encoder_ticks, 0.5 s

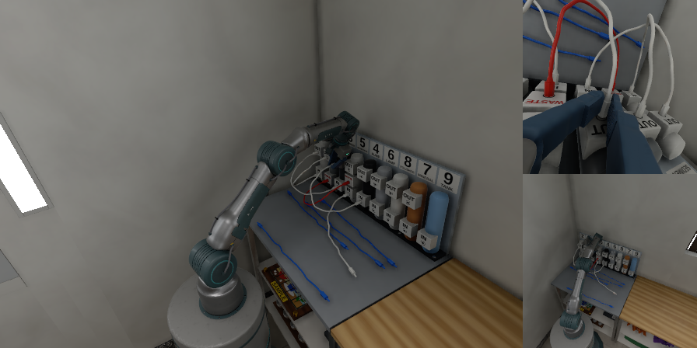R joints -12 45 50 24 80 11, 711 251 200, 0 41 -91, 3 91 41, 11. Torso joints 38. Base. Camera -55 -765 867, 33 82 -48, 89 -43 -13
1907,2564,2612,2321,2958,2172,11,38,0,0,2048

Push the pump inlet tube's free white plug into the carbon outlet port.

1905,2554,2628,2315,2946,2170,26,38,0,0,2048
